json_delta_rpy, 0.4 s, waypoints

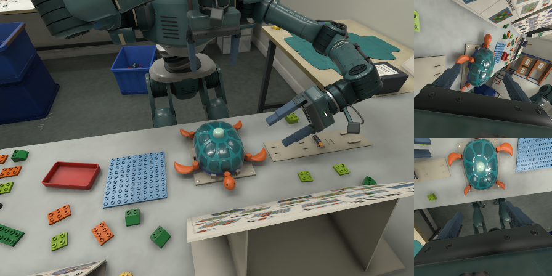R 357 7 1046, 0 0 -100, -1 -100 0, 95. L 528 130 926, -7 -81 -58, -5 -57 82, 97. Base. Camera 874 -155 1316, -68 19 -71, 28 96 -2

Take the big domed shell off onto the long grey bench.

{"right": {"position": {"x": 43.1, "y": -5.1, "z": -41.5}, "rotation": {"roll": 0.0, "pitch": 0.1, "yaw": -2.4}, "grip": 0.38}, "left": {"position": {"x": 0.0, "y": -3.8, "z": -7.7}, "rotation": {"roll": 0.0, "pitch": 0.0, "yaw": 0.1}, "grip": 0.35}, "base": {"forward": -0.2, "left": -0.1, "turn_left": 0.0}}
